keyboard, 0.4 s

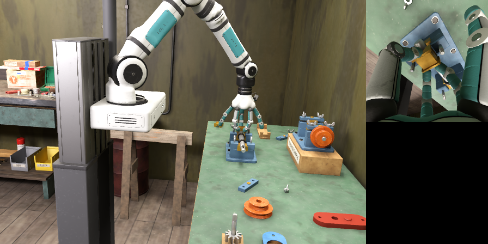R 271 425 1432, 0 100 2, -11 1 -99, 32, tips 0 -26 146, 89 -29 145, 14 18 146, -14 19 146, -91 -30 145. Base. Camera 528, 1 28 96, 100 -4 0

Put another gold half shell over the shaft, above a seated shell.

> f12 x15
